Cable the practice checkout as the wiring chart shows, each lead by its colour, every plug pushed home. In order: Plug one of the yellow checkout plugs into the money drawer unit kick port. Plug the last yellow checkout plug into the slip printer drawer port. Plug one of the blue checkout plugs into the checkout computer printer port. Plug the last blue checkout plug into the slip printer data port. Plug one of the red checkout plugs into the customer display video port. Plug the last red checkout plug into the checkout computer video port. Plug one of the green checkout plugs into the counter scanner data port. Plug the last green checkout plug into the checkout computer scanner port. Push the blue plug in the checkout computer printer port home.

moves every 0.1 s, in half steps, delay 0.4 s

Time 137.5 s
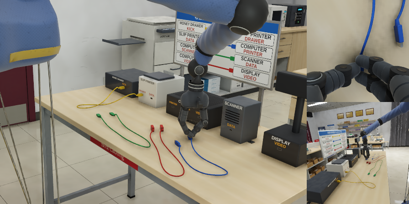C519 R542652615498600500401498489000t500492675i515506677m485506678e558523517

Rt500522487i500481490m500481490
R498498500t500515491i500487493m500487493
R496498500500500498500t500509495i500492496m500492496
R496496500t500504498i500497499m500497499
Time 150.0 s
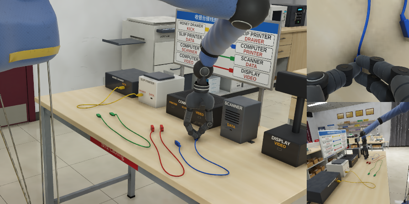C519 R547654614498600500400498506000t500493676i515505676m485504676e559520518

R506504499t500511495m500493498
R506500497i500493497m500492497
R506498497t500510495i500493497m500492497
R504496496t500509495i500494497m500493497
R500494498t500510495i500493497m500492497
R498488500t500511494i500492497m500491496
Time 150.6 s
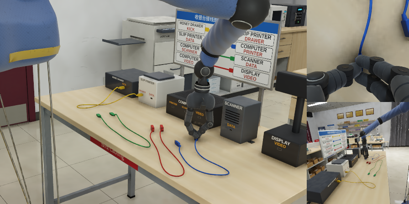C519 R548654614498600500400498505000t500495675i515506676m485505676e559520517

R498480502t500512494m500490496
R497472508t500508496i500495498m500493497
R494468520500500498500t500503499i500499500m500498500
R491466531t500499500i500502501m500501501
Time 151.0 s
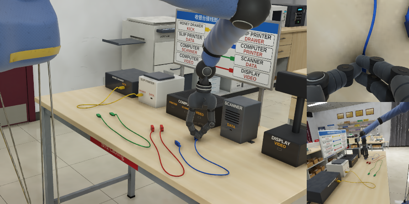C519 R549654614498600500400498506000t500495675i515506676m485505677e559519517

R489470535498500496500t500499500i500502501m500501501
R491476529t500499500m500501500
R494488516
hold
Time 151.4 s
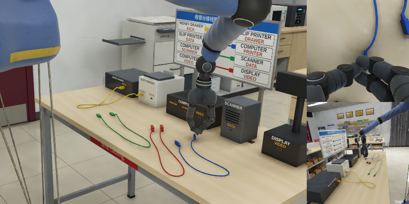C519 R549649616498600500400498506000t500495676i515506677m485505677e559518517

Rt500501499i500499500m500499500
hold
R496496500
hold
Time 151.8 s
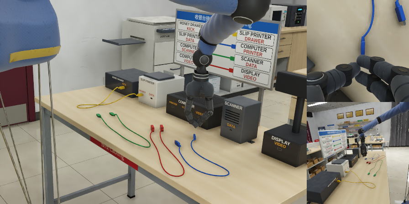C519 R548644621500600500400500506000t500493676i515507677m485506678e560517522

hold
R473482493t500502500
R445468487t500498500i500504500m500503500e501490490
R425460491500496500500t500491501i500509501m500510501e502488498
